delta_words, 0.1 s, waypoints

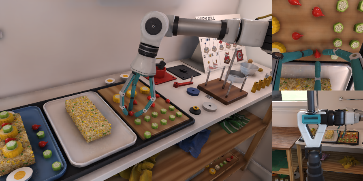R 21 424 572, -16 98 -13, 13 -11 -99, 28, tips 0 -21 199, 17 10 200, -17 10 200. Camera 458, 4 51 86, 100 -9 0

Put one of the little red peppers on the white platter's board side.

R down 4 tipaway 0 open 1t500500500i500500500m500500500
